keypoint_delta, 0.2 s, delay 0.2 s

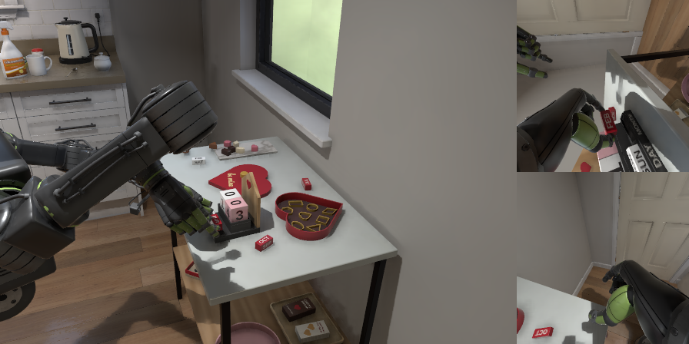R -99 521 739, 57 78 25, 38 1 -92, 41, tips 15 8 124, 15 85 125, 6 43 74, -10 41 66, -22 39 59. L -113 640 915, 74 60 31, -39 2 92, 29, tips 15 -17 124, 16 -76 125, 6 -45 63, -10 -43 56, -22 -42 51. Base. Camera 709, 1 47 88, 100 -2 0

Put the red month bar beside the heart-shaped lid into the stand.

R500500500t500500500m500500500r500500500l501500500 L505517510507503480496500509t502479496i502520496m500501500r500501500l500500500 B500500500
